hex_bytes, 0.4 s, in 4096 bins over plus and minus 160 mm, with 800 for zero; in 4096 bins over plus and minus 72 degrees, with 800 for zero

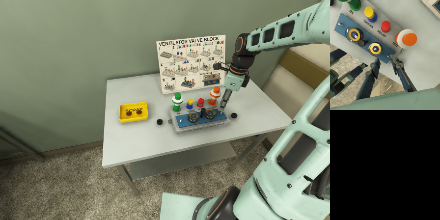R 273 489 467, 0 100 0, 45 0 89, 37. Base. Camera 610, 0 75 66, 100 0 0

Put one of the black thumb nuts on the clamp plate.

4F8A1F9F480580A447BB7800800800
